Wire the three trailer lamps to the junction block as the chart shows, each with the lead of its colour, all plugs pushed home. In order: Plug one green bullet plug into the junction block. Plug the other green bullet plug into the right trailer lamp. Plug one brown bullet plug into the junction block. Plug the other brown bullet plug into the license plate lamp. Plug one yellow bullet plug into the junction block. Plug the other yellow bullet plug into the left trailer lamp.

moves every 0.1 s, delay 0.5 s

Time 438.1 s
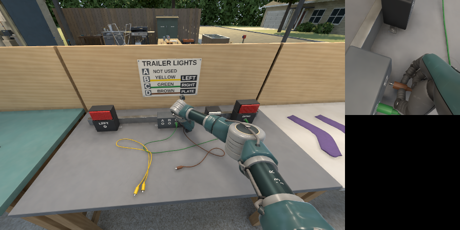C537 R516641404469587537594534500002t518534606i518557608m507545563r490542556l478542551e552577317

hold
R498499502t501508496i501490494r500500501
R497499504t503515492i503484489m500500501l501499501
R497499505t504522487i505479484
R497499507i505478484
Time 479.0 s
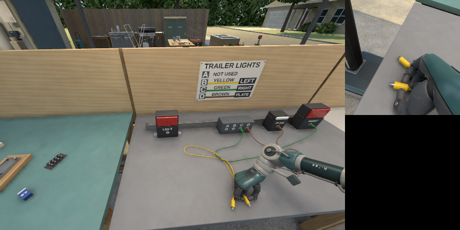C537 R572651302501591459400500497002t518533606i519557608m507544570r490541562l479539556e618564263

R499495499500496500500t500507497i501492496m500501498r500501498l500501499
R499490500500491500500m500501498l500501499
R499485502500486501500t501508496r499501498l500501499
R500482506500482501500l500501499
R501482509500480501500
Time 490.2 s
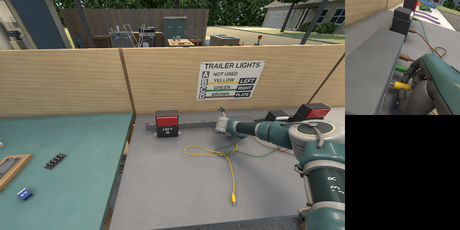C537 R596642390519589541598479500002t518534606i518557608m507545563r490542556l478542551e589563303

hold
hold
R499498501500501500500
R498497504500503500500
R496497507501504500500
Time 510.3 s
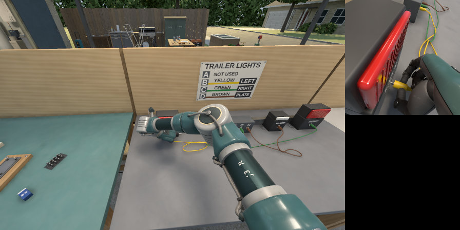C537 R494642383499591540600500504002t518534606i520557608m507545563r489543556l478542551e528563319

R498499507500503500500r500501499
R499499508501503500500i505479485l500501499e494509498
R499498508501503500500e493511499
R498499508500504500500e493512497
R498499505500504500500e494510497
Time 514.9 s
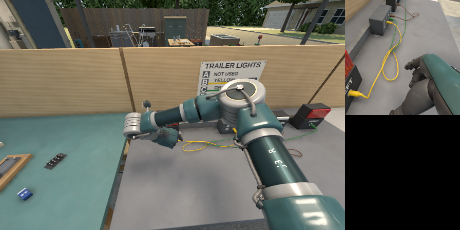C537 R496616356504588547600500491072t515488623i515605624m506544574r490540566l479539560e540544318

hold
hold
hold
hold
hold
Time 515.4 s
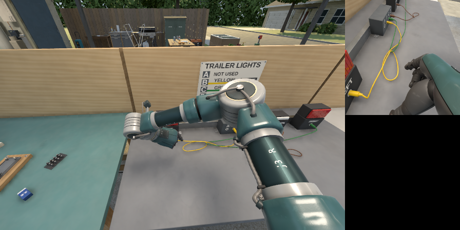C537 R496616356504588547600500491072t515488623i515605624m506544574r490540566l479539560e540544318

done
